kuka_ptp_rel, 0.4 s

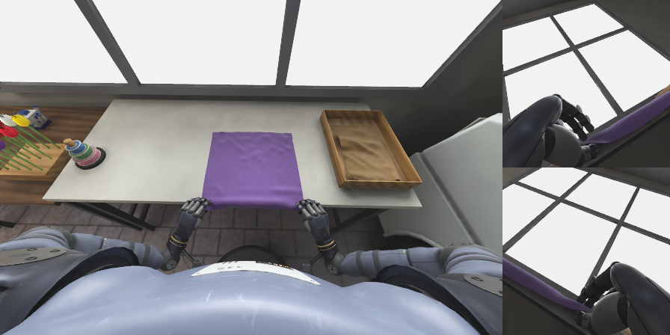R joints 23 49 -108 90 -107 -87 147, 348 -171 5, 83 43 -34, 31 16 94, 8, tips 16 32 124, 21 55 126, 4 54 126, -13 56 122, -27 62 109. L joints 19 51 -105 91 -108 -89 146, 335 191 6, 86 -39 -34, -31 14 -94, 13, tips 15 -30 125, 21 -61 125, 4 -56 125, -13 -53 122, -28 -57 109. Torso joints 722. Base. Head 3 58. Camera 118 4 639, 53 3 -85, 6 -100 0

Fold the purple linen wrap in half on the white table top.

R: PTP_REL {A1 -0.25, A2 -0.47, A3 0.04, A4 -0.94, A5 0.02, A6 -0.22, A7 0.41}
R: GRIP(0.0)
R: SET_thumb({thumb_x -0.5, thumb_y 5.8, thumb_z 0.3})
R: SET_index({index_x 0.1, index_y -5.2, index_z -0.7})
R: SET_middle({middle_x -0.2, middle_y -2.5, middle_z -0.2})
R: SET_ring({ring_x -0.1, ring_y -6.9, ring_z 0.2})
R: SET_little({little_x -0.1, little_y -7.5, little_z 0.1})
L: PTP_REL {A1 -0.16, A2 -0.40, A3 0.03, A4 -0.71, A5 0.04, A6 -0.13, A7 0.28}
L: GRIP(0.0)
L: SET_thumb({thumb_x 0.9, thumb_y -5.5, thumb_z -0.6})
L: SET_index({index_x 0.0, index_y 6.3, index_z 0.2})
L: SET_middle({middle_x -0.1, middle_y 6.2, middle_z 0.3})
L: SET_ring({ring_x 0.0, ring_y 3.2, ring_z 0.0})
L: SET_little({little_x -0.5, little_y 5.0, little_z 0.1})
